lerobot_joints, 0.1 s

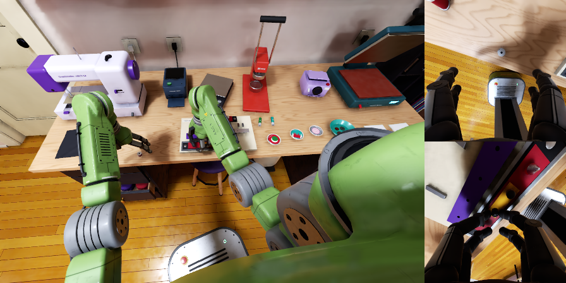R joints -5 -10 69 49 132 143 -67, 504 -128 41, -4 13 -99, -95 -32 0, 12, tips 18 -14 147, 18 14 147, -18 14 146, -18 -14 147. L joints -6 -5 80 35 123 144 -140, 535 146 95, 0 0 -100, 0 -100 0, 126, tips 18 74 147, 18 -74 147, -18 -74 147, -18 74 147. Torso joints 622. Camera 99 -26 696, 51 -21 -84, -37 -93 0
{"right_j1.pos": -4.9, "right_j2.pos": -10.2, "right_j3.pos": 69.4, "right_j4.pos": 49.5, "right_j5.pos": 132.3, "right_j6.pos": 142.6, "right_j7.pos": -66.9, "right_grip.pos": 9, "right_thumb_x.pos": 18.0, "right_thumb_y.pos": -13.7, "right_thumb_z.pos": 146.8, "right_index_x.pos": 18.4, "right_index_y.pos": 13.8, "right_index_z.pos": 146.5, "right_middle_x.pos": -18.4, "right_middle_y.pos": 14.3, "right_middle_z.pos": 146.2, "right_ring_x.pos": -18.4, "right_ring_y.pos": -13.7, "right_ring_z.pos": 146.5, "left_j1.pos": -6.5, "left_j2.pos": -4.8, "left_j3.pos": 80.2, "left_j4.pos": 35.4, "left_j5.pos": 123.2, "left_j6.pos": 143.8, "left_j7.pos": -140.4, "left_grip.pos": 100, "left_thumb_x.pos": 18.4, "left_thumb_y.pos": 74.0, "left_thumb_z.pos": 146.6, "left_index_x.pos": 18.4, "left_index_y.pos": -74.1, "left_index_z.pos": 146.5, "left_middle_x.pos": -18.4, "left_middle_y.pos": -74.1, "left_middle_z.pos": 146.5, "left_ring_x.pos": -18.4, "left_ring_y.pos": 74.1, "left_ring_z.pos": 146.5, "t1.pos": 621.8}

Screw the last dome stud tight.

{"right_j1.pos": -4.8, "right_j2.pos": -10.5, "right_j3.pos": 68.5, "right_j4.pos": 51.7, "right_j5.pos": 133.3, "right_j6.pos": 141.4, "right_j7.pos": -54.0, "right_grip.pos": 0, "right_thumb_x.pos": 18.0, "right_thumb_y.pos": -10.7, "right_thumb_z.pos": 145.8, "right_index_x.pos": 18.4, "right_index_y.pos": 11.1, "right_index_z.pos": 145.9, "right_middle_x.pos": -18.4, "right_middle_y.pos": 11.4, "right_middle_z.pos": 145.2, "right_ring_x.pos": -18.4, "right_ring_y.pos": -10.7, "right_ring_z.pos": 145.5, "left_j1.pos": -6.5, "left_j2.pos": -4.7, "left_j3.pos": 80.5, "left_j4.pos": 35.1, "left_j5.pos": 122.9, "left_j6.pos": 144.0, "left_j7.pos": -140.6, "left_grip.pos": 100, "left_thumb_x.pos": 18.4, "left_thumb_y.pos": 74.0, "left_thumb_z.pos": 146.6, "left_index_x.pos": 18.4, "left_index_y.pos": -74.1, "left_index_z.pos": 146.5, "left_middle_x.pos": -18.4, "left_middle_y.pos": -74.1, "left_middle_z.pos": 146.5, "left_ring_x.pos": -18.4, "left_ring_y.pos": 74.1, "left_ring_z.pos": 146.5, "t1.pos": 620.0}
